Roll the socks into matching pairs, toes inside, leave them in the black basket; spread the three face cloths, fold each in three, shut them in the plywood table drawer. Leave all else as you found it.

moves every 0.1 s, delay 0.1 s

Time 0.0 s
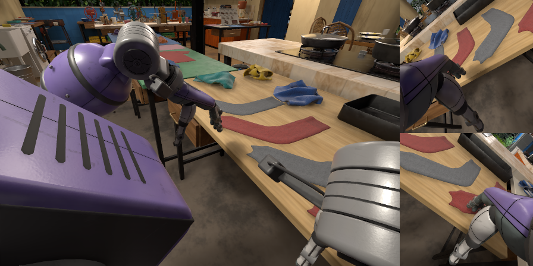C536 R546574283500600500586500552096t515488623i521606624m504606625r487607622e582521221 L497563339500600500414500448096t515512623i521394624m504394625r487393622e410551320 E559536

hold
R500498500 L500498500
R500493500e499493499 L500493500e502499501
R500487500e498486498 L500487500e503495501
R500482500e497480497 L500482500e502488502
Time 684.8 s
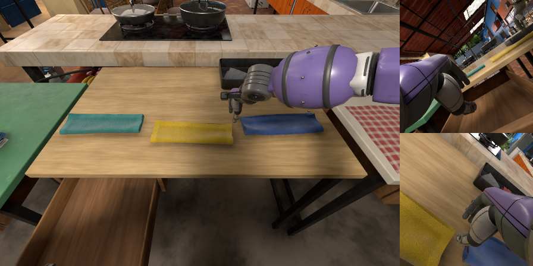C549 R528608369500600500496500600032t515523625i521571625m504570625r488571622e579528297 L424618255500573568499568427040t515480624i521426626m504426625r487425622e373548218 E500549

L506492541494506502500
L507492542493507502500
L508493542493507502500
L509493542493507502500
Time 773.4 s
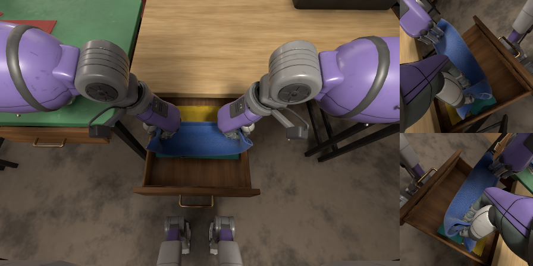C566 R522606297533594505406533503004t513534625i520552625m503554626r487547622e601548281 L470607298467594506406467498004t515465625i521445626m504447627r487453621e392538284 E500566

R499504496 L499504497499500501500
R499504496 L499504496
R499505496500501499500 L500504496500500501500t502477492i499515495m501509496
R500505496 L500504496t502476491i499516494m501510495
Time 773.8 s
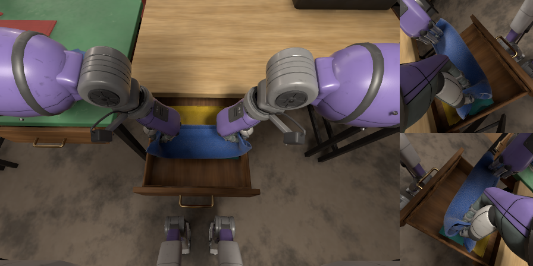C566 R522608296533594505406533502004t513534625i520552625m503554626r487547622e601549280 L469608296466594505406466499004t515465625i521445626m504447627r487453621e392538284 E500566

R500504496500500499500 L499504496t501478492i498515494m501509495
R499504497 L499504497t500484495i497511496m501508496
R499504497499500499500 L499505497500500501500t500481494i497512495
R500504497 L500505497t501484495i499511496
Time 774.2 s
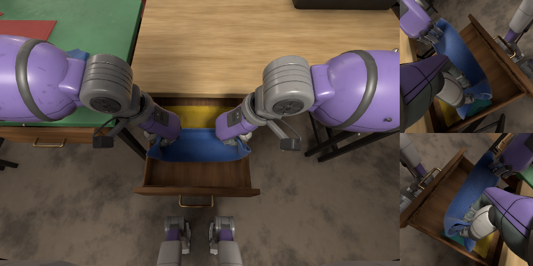C566 R521610294534594505406534503004t513534625i520552625m503554626r487547622e600550280 L469610295466594506406466498005t516466625i522445627m504447627r487453621e392539283 E500566

R500505496500500499500 L500504496t501486496i499510497m500507497
R499505496 L500504496500501501500
R499504496500500499500 L499505497
R500504497 L499505497t500485496
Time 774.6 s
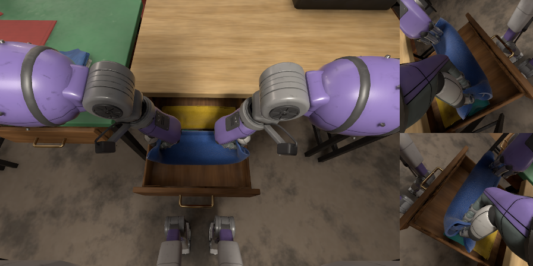C566 R521612293535593505406535503004t513534625i520552625m503554626r487547622e599552280 L469612293464593506407464499005t516466625i521445627m503447627r487453621e393541284 E500566

R500505497 L500504497
R499505497500501499500 L500504497500500501500i499510496
R499505497 L500505497t501484495i499511496m501508496
R500505497500500499500 L500505497
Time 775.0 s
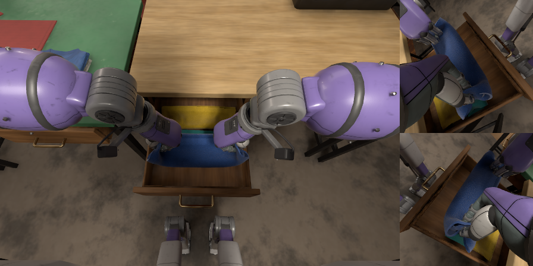C566 R521614291536593504407536503004t513534625i520552625m503554626r487547622e599553280 L469614292464593506407464499005t515466626i521445627m503447627r487453621e393542283 E500566

R500504497 L500504497
R499504496 L500504496
R499505497 L499505497
R499505497500500499500 L499505497500500501500
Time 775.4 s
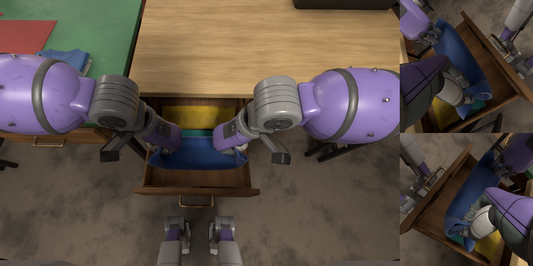C566 R521616290537593504407537503004t513534625i520552625m503554626r487547622e598554280 L469616290463593506407463499005t515466626i521445627m503447627r487453621e393543283 E500566

R500505497 L500505497
R500505497 L500505497
R500505497 L500505497
R500505497 L500505497
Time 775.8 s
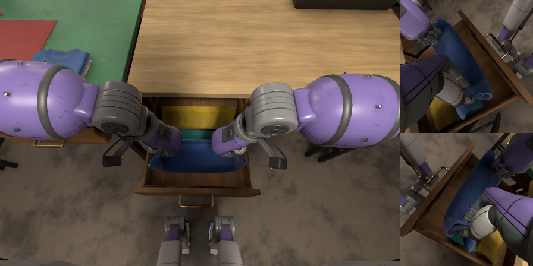C566 R520618288538593504407538503004t513534625i520552625m503554626r487547622e598556280 L469618289463593506407463500005t515466626i521445627m503447627r487453621e393545283 E500566

R500505497500500499500 L500505497500500501500
R500504497 L499504498
R499504497 L499504498
R499505497 L500505497
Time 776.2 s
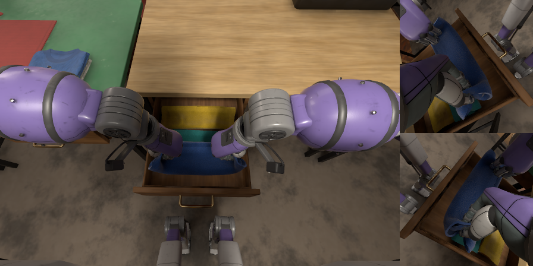C566 R520620287538592504408538503004t513534625i520552625m503554626r487547622e597557279 L469620288462592506408462500005t515466626i521445627m503447627r487453621e394546283 E500566

R500505498 L500506497
R500505498500500499500 L500505497
R500505498 L500505497500500501500
R499505497 L500505497
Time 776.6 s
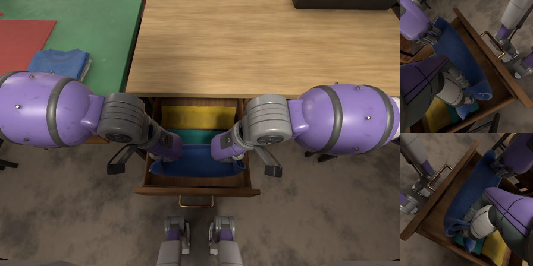C566 R520622286539592504408539503004t513534625i520552625m503553626r487547622e597558279 L469622287462592506408462499005t515466626i521445627m503447627r487453621e394548282 E500566

R499505497 L500505498e502500502
R500505498 L500505498
R500506498 L500505498
R500506498500500499500 L500506498
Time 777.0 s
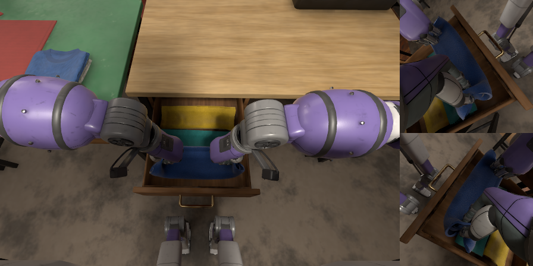C566 R520624285539592504408539503004t513534625i520552625m503553626r487547622e596560279 L469625286461592506408461499005t515466626i521445627m503447627r487453621e395548283 E500566

R500505499 L500505499
R501505499 L500505499500500501500
R501506498 L500506499
R500506498 L499506498
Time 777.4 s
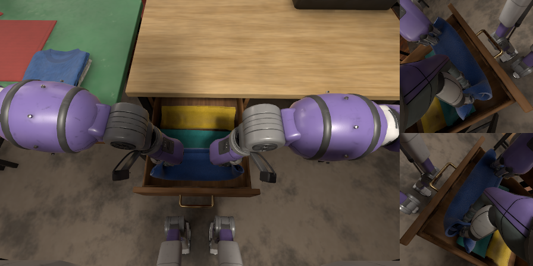C566 R520627284540592504408540503004t513534625i520552625m503553626r487547622e596561278 L469627285461592505408461500005t515466626i521445627m503447627r487453621e396550283 E500566

R500505499 L499505498
R500505499 L500505499
R500505499e499500501 L500505499
R500506499e499500501 L500506499
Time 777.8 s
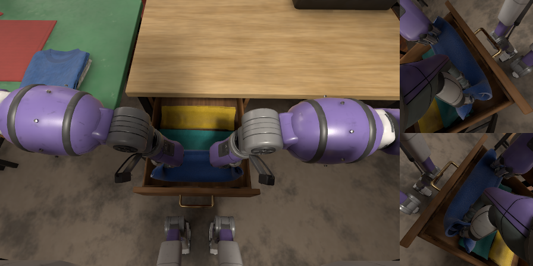C566 R520629284540592504408540503004t513534625i520552625m503553626r487547622e596562278 L469629284460592505408460500005t515466626i521445627m503447627r487453621e396551283 E500566

R500506499 L500506499
R500505499 L500505498
R500505499 L500505498
R500506499 L500506499
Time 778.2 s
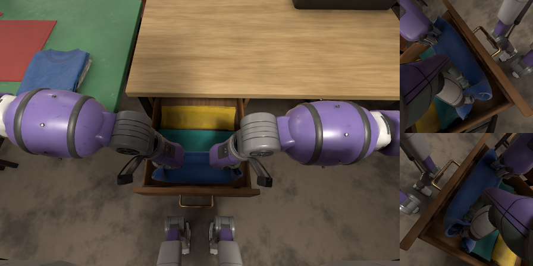C566 R520632283540592504408540503004t513534625i520552625m503553626r487547622e595563278 L469632284460592505408460500005t515466626i521445627m503447627r487453621e396553282 E500566

R500506499i500487495 L500506499
R500505499 L500505499
R501505499 L500506499
R501506499 L499506500
